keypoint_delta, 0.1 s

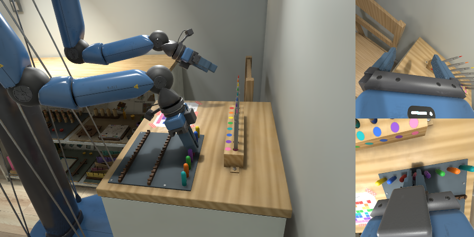R 6 439 625, 34 94 -8, -22 0 -98, 11. L 98 323 986, 84 54 -1, 18 -29 -94, 94. Base. Camera 1273, -4 48 88, 100 9 0

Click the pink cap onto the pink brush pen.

R500497500498499489503499511 L500500500 B500500500
